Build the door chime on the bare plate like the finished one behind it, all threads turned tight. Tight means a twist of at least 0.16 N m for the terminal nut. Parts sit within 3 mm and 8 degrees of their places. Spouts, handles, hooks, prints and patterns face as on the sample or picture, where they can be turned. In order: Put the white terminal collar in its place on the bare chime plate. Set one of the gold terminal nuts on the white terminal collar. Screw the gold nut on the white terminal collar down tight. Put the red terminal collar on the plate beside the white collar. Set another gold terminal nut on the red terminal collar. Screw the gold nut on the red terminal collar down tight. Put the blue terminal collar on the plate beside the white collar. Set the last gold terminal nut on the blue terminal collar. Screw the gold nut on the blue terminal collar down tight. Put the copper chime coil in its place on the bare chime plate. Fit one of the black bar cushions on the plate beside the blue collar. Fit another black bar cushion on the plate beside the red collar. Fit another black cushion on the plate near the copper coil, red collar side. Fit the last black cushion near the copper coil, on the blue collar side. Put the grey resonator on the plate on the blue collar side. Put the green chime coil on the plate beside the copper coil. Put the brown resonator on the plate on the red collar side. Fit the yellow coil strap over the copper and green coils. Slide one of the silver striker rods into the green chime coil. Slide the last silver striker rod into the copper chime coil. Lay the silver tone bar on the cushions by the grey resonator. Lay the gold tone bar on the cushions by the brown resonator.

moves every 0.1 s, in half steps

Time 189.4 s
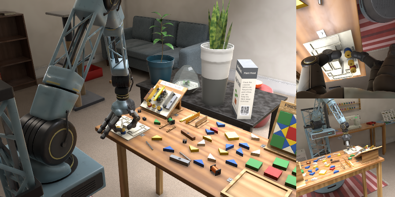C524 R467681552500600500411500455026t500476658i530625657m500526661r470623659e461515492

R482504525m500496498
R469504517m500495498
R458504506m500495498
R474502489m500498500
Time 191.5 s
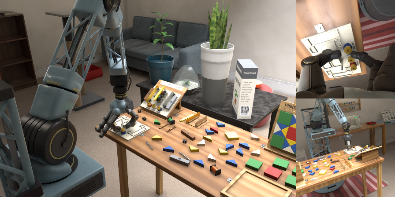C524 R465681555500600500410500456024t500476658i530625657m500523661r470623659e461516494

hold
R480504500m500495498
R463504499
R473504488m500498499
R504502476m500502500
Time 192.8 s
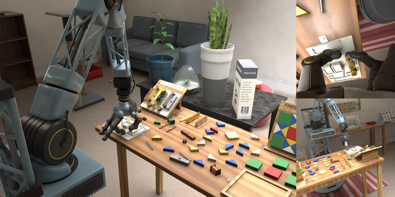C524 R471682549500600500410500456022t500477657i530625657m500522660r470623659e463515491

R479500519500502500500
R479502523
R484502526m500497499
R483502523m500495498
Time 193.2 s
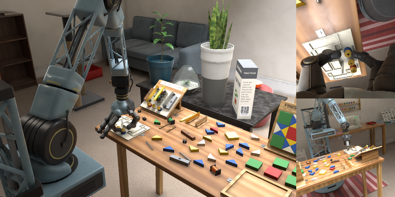C524 R467681553500600500410500456027t500476658i530625657m500526661r470623659e461516493

R469504515m500494498
R458504506
R474502489
R504502476m500501500
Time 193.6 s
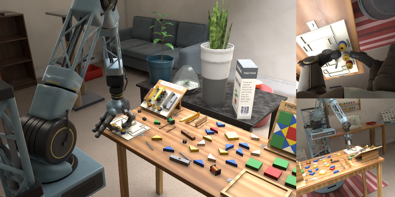C524 R461681555500600501410500457022t500475658i530625657m500521660r470623659e458515494

R520504465t500501500
R513504460t500503499
R501502463t500504499
R497506468
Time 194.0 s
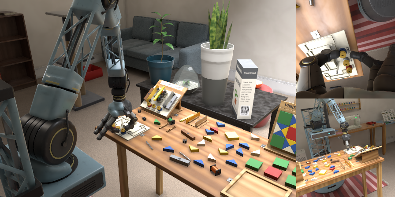C524 R464681548500600501410500457027t500472659i530625657m500522660r470623659e459514491

R524504491t500506498
R553504514t500507497
R543504526t500503499
R506502522t500499500
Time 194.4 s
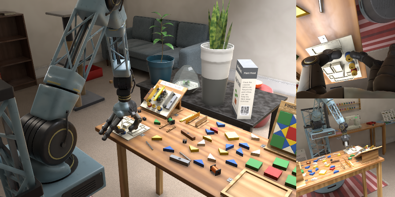C524 R470682549500600500410500457021t500477657i530625657m500522660r470623659e464515491

R479500519e476492500
R479502523501502498500e473492501
R483504528m500497500e479494502
R482502525e485494500
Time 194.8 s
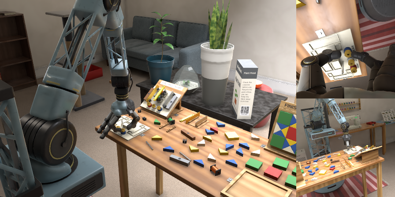C524 R467682553500600500410500457027t500476658i530625657m500526661r470623659e461516493

R469502517m500495499e478490499
R458504506m500495499e471486496
R475504487m500498499
R504502476
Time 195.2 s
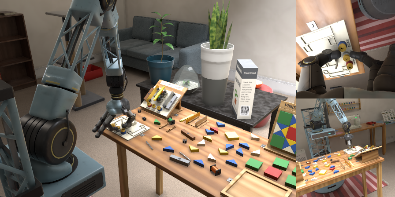C524 R461682555501600501410501457023t500475658i530625657m500521660r470623659e457516495

R520504465m500501500
R513504460t500503499
R499502462t500504499
R497504468
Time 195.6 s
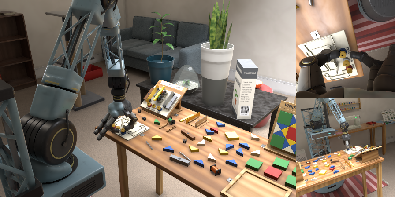C524 R464682548500600501409501457027t500472659i530625657m500522660r470623659e458514492

R524504491t500507498
R554504515t500507497
R543504526t500503498
R506502522t500499500
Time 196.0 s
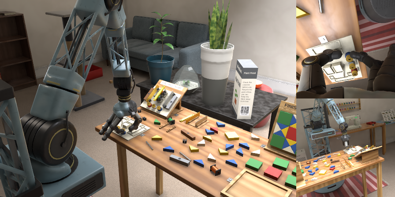C524 R470682549500600500409500458021t500477657i530625657m500522660r470623659e463515491

R479500519
R479502523
R483504528500502500500
R482502525m500495498
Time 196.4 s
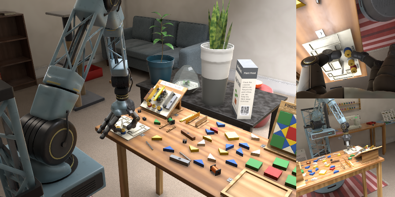C524 R467682553500600500410500457026t500476658i530625657m500526661r470623659e461516493

R469502517
R459504504m500495498
R475504487m500498500
R504502476m500500501
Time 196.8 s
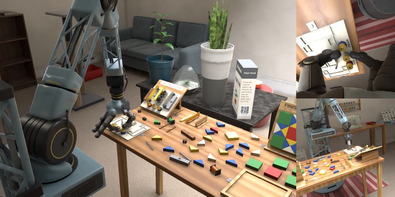C524 R461682555500600500409500458023t500475658i530625657m500521659r470623659e458516495

R518502464m500501501
R513504460
R501504463500502500500t500504499e490478474
R495506467t500505498
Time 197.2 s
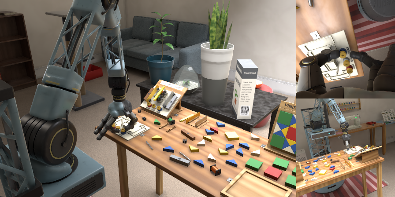C524 R464682549500600500409500458026t500472659i530625657m500521660r470623659e459514492

R510504491
R535504515t500507497
R535504531t500504499
R511502529t500500501
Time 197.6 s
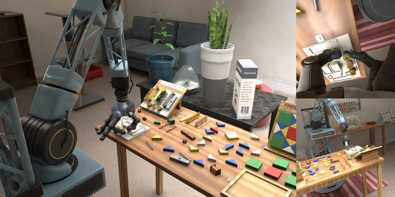C524 R468682550500600500409500459021t500478657i530625657m500522660r470623659e461515492

R492500523t500498501
R492502523
R492504518m500496498
R490502517m500495498
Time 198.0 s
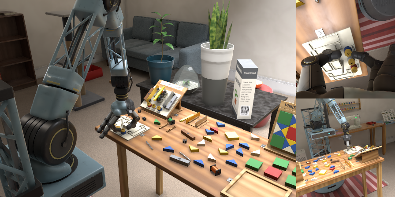C524 R467682553500600500409500458027t500476658i530625657m500526661r470623659e461516494

Rm500494498
R498502505m500494498
hold
Rm500495498
hold
R493502501
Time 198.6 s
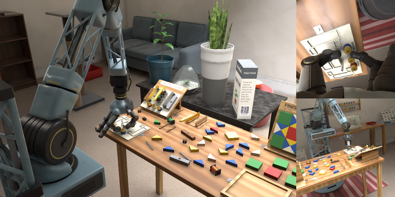C524 R465682555500600500409500459024t500476658i530625657m500523660r470623659e460516494

R478502499
R475504491m500496499
R490504478m500501501
R507502470m500503501
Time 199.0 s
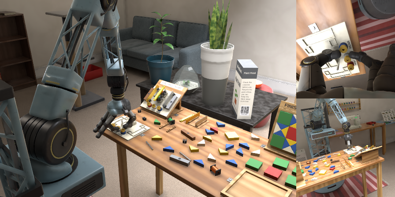C524 R462682554501600501409501459021t500474659i530625657m500519659r470623659e458516494

R510504463m500503501
R502504466t500503499
R491506466500502500500
R500504480t500505498
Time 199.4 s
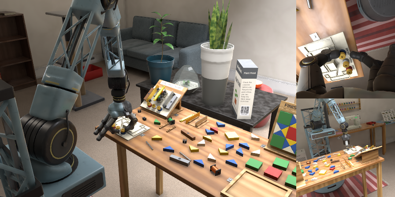C524 R464682547500600501409501459026t500472659i530625657m500522660r470623659e458514491

R525502507
R540502528t500505498
R524504530t500501500
R500502524t500499500
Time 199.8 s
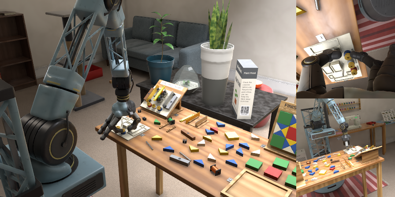C524 R468682550500600500409500459023t500477657i530625657m500524660r470623659e462515492

R490502522
R491502520t500499500m500496499e486492498
R492502518m500495499e486494498
R483502514500502500500m500494498e484492497
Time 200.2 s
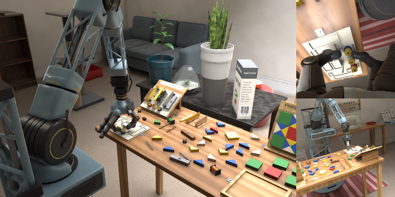C524 R466682554500600500409501459026t500476657i530625657m500525661r470623659e460516494

R470504509m500494498e480490496
R472504494e481484489
R490502478m500500501e490480478
R507502468m500502501e499478471
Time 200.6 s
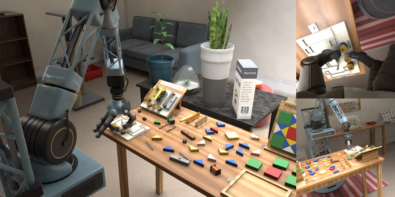C524 R462682554501600501408501460022t500475658i530625657m500520659r470623659e457515494

R511504461e504480471
R502504466t500503499e499480471
R493506466e492480474
R503506479t500505499
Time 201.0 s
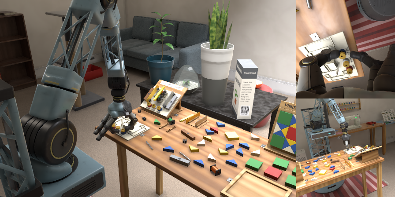C524 R464682548501600501408501460027t500471659i530625657m500522660r470623659e458514491

R526504505t500507498
R538502528t500505498
R524502530t500501500
R500500524t500499500
